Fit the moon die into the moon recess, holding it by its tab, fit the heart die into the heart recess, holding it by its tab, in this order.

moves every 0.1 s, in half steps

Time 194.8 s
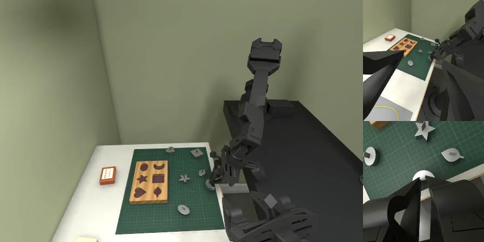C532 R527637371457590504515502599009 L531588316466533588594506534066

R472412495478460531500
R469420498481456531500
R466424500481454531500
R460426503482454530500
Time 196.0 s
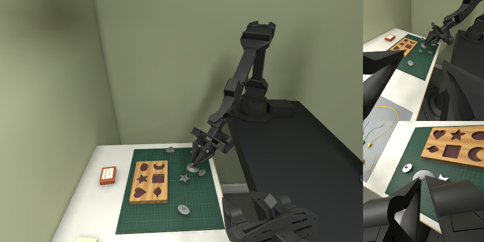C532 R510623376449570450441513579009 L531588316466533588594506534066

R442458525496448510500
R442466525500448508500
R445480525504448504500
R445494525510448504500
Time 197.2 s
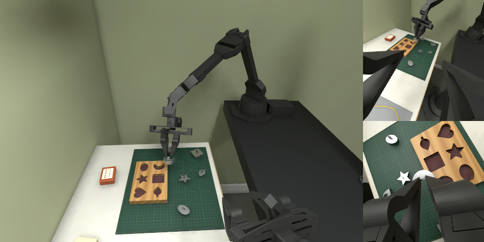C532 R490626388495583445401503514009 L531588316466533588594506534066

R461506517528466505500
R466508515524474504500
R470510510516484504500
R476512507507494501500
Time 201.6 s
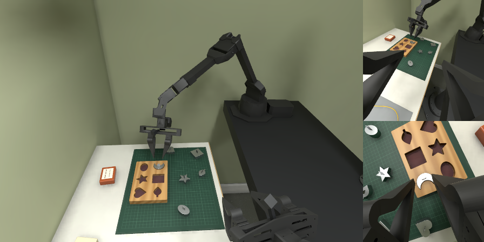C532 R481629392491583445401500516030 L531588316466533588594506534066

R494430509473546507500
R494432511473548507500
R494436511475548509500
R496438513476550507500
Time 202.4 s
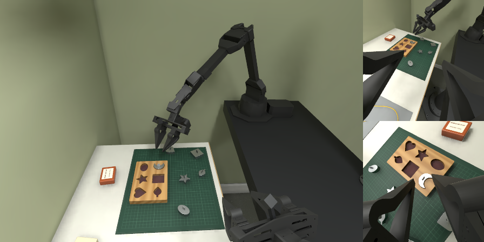C532 R482624397461572443422507563030 L531588316466533588594506534066

R503450517483550509500
R506450517485550507500
R504452518487550507500
R507454518487550507500
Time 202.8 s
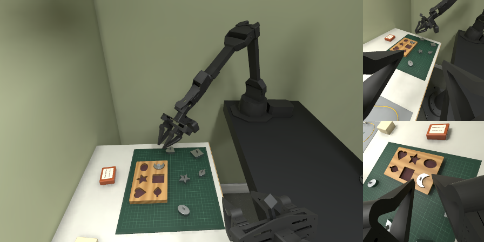C532 R483623401446569452442510581030 L531588316466533588594506534066

R507458518490550507500
R509460520490550507500
R509462523492550506500
R510464524493552504500
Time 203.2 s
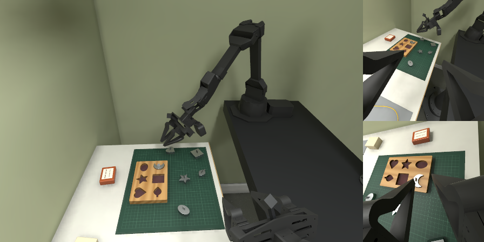C532 R484622404435568467465512593030 L531588316466533588594506534066

R510468524494552503500
R512472522496552501500
R513478524497550500500
R512484522497550500500
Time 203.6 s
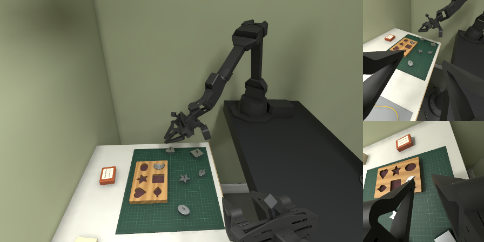C532 R487623409430570486492511599030 L531588316466533588594506534066

R510490521499550499500
R509498520499550496500
R512512520501550493500
R512516520503550491500
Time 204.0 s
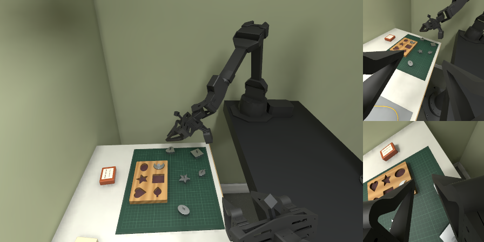C532 R489625414431572506519510598030 L531588316466533588594506534066

R512516517503550491500
R510512515503550491500
R510508513501550490500
R509506511501548490500
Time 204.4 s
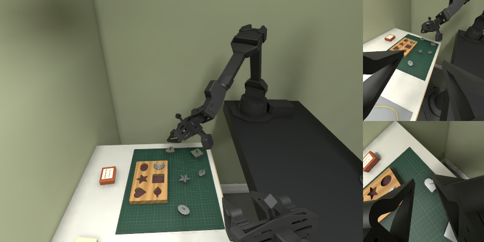C532 R491628417440575526545506589030 L531588316466533588594506534066

R509508508501542490500
R507510507500534492500
R504514504501522493500
R501518501501514496500
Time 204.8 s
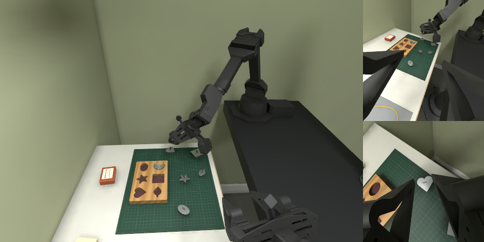C532 R493631419449578537560501580030 L531588316466533588594506534066

R497512500501506499500
hold
hold
hold
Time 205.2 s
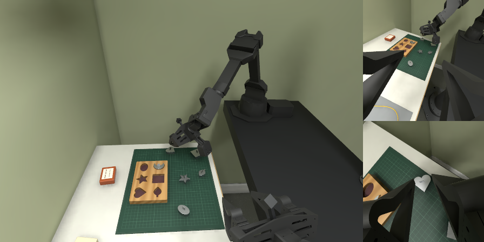C532 R494634420451578538561499579030 L531588316466533588594506534066

R486500492497500503495
R480512489
R477522486
R479524488499498501500
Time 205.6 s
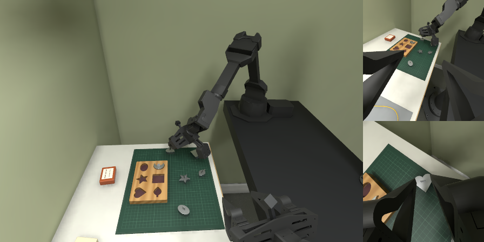C532 R492637419451578538561499579025 L531588316466533588594506534066

R482520490
R486514492
R486506492
R489502492
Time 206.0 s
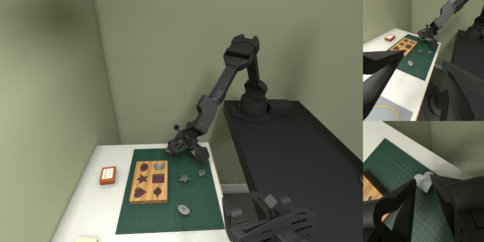C532 R492641419452579539560498580025 L531588316466533588594506534066

R489496492496500504500
hold
hold
hold
R491490494497500503475
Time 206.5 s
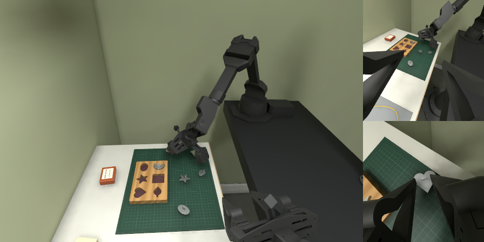C532 R491641418451579538560499580025 L531588316466533588594506534066

hold
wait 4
R489468492493500507500
R484442485490498510500
R477404469486492511500
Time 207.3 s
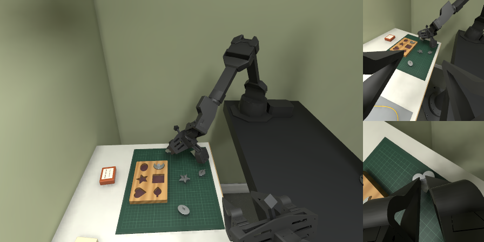C532 R491641418451579538560499580009 L531588316466533588594506534066

R468368449483480512500
R457358418485468510500
R446372392487460507500
R441404372490454504500
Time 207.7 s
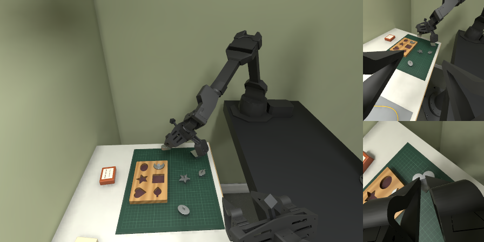C532 R487629410446580528549502587009 L531588316466533588594506534066

R438432361493454504500
R436464356497454503500
R436482354499452504500
R436490351499452504500
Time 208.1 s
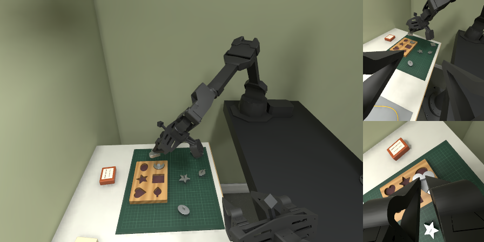C532 R478623389441580513525502597009 L531588316466533588594506534066

R438496355499454507500
R446508372499458507500
R458516397499466507500
R471518427
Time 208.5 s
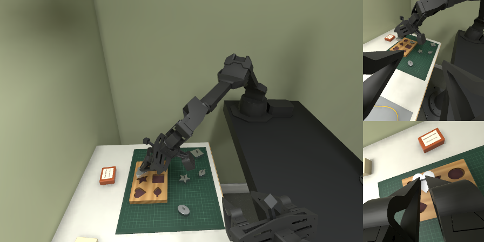C532 R470626370439579500501501600009 L531588316466533588594506534066

R480514452497488506500
R488502472
hold
hold
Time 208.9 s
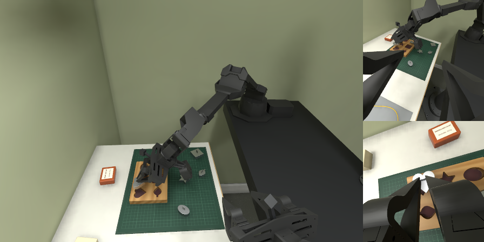C532 R468632365438579498497500600009 L531588316466533588594506534066

hold
R496482482
R495490476494496506500
R497494472
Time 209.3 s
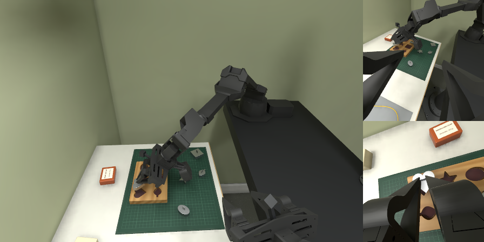C532 R468633365438579497496501600009 L531588316466533588594506534066

R497494472493496504500
R497490477
R496486482
R496482487
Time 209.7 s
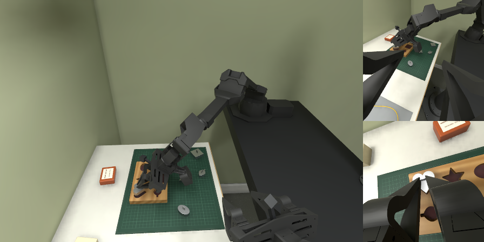C532 R468636363438579496495501600009 L531588316466533588594506534066

R496478487
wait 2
R497478489
R497482489
R497486489497498503500
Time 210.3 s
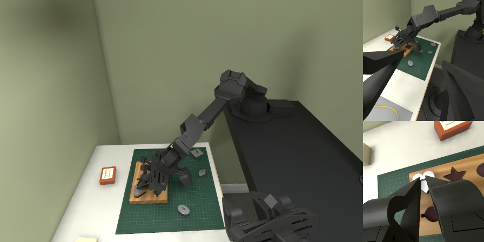C532 R468636362438579495495502600009 L531588316466533588594506534066

R498488490
R497490492
R497488492497500503500
R497490492
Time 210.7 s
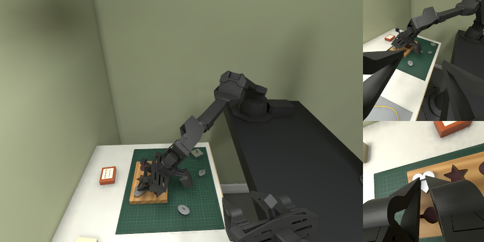C532 R469638362439579496495501600009 L531588316466533588594506534066

R496490490
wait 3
R493462493494500506500
hold
hold
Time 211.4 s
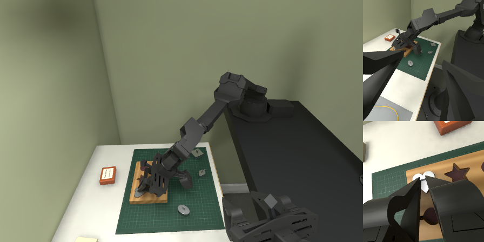C532 R468639362439579496495501600009 L531588316466533588594506534066

hold
R494462492496500504516
hold
hold
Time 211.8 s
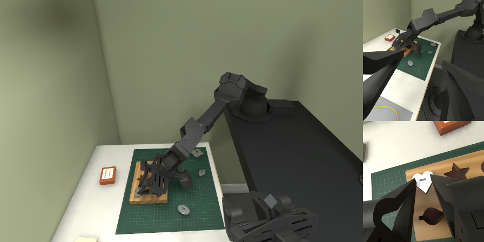C532 R469639363439579497496501600025 L531588316466533588594506534066

hold
R493448487494498506540
R493432485493498507540
R494396486490498507510
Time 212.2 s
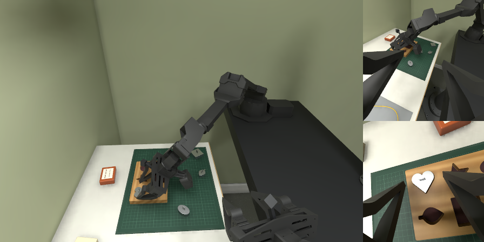C532 R469639363439579497495500600066 L531588316466533588594506534066

R501356490489500509500
R521322498
R550310509
R582334519
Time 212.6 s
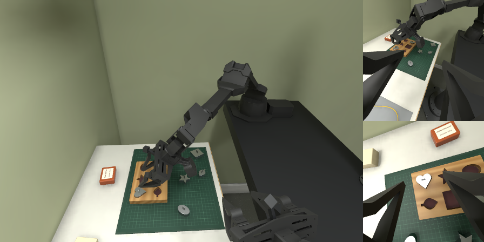C532 R473625364439579497496501600066 L531588316466533588594506534066

R604362526
R599390524
R585410519
R555426512
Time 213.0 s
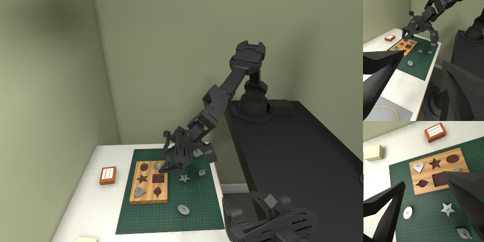C532 R488616369439579496496501600066 L531588316466533588594506534066

hold
hold
hold
hold
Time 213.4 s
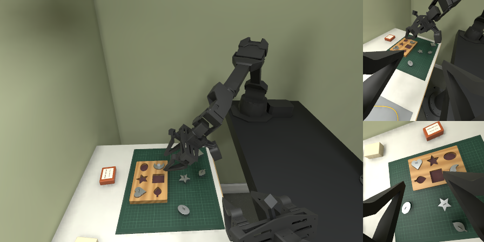C532 R490616370439579497496501600066 L531588316466533588594506534066

hold
hold
hold
hold
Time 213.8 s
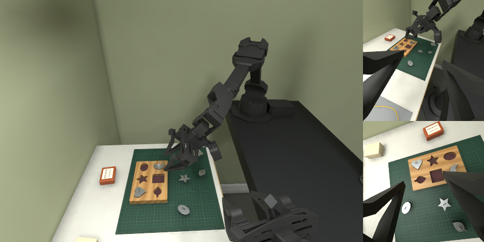C532 R490616370439579497496501600066 L531588316466533588594506534066

hold
hold
hold
hold
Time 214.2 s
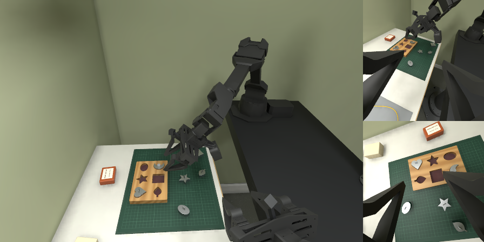C532 R490616370439579497496501600066 L531588316466533588594506534066

done
